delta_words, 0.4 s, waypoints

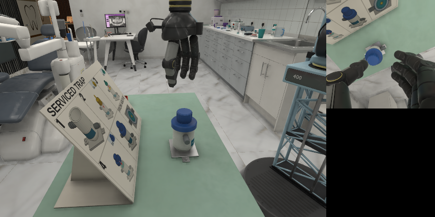R 45 177 585, 0 100 1, 45 -1 89, 61, tips 0 -43 176, 30 40 178, 0 41 178, -30 40 178. Camera 1245, 0 45 89, 100 1 0

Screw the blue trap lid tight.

R left 5 up 7 away 12 ccw 9 close 1i500500500m500500500r500500500
